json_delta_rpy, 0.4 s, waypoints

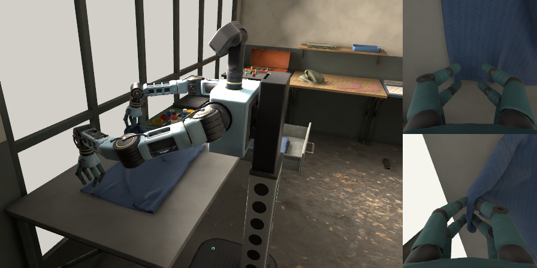R 661 -205 857, 25 -7 -97, -94 23 -26, 0, tips 19 -8 132, 19 8 132, -19 6 133, -19 -9 133. L 587 239 785, -3 0 -100, -100 -2 3, 34, tips 19 27 130, 19 -23 130, -19 -23 130, -19 23 130. Base. Camera -223 1137 1512, 31 -86 -40, -94 -35 3

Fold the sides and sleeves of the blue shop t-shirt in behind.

{"right": {"position": {"x": 0.0, "y": 0.1, "z": 0.1}, "thumb": {"thumb_x": -0.1, "thumb_y": 32.7, "thumb_z": -21.9}, "index": {"index_x": 0.0, "index_y": -43.7, "index_z": -36.9}, "middle": {"middle_x": 0.0, "middle_y": -43.4, "middle_z": -37.6}, "ring": {"ring_x": 0.0, "ring_y": 43.1, "ring_z": -36.1}}, "left": {"position": {"x": 19.3, "y": -0.4, "z": -13.2}, "rotation": {"roll": 0.0, "pitch": 0.1, "yaw": 0.2}, "grip": 0.38, "thumb": {"thumb_x": 0.0, "thumb_y": 2.3, "thumb_z": 1.1}, "index": {"index_x": 0.0, "index_y": -5.5, "index_z": 1.2}, "middle": {"middle_x": 0.0, "middle_y": -6.0, "middle_z": 1.3}, "ring": {"ring_x": 0.0, "ring_y": 6.3, "ring_z": 1.2}}, "base": {"forward": -0.2, "left": -0.1, "turn_left": 0.0}}
